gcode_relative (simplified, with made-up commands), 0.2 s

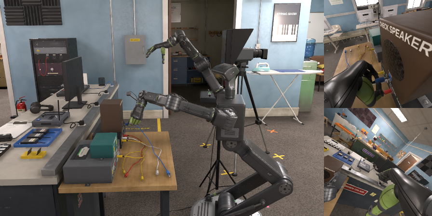R 519 -67 1343, 34 0 -94, 94 0 34, 96, tips 15 -12 123, 21 106 124, 4 106 125, -13 107 122, -28 104 102. L 641 193 950, 46 11 -88, 24 -97 1, 2, tips 18 -34 106, 18 -57 108, 7 -45 62, -10 -43 56, -22 -42 51. Base. Camera 111 1772 1516, 19 -95 -26, -98 -19 -1

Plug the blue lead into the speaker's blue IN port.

T1 G91 G1 X-0.4 Y-0.1 Z0.1
T2 G91 G1 X6.4 Y0.6 Z0.1 A0.1 B-1.3 C0.0 S0.0
T2 M100 (thumb) -0.4 -1.0 -0.6
T2 M100 (index) 0.0 0.5 -1.0
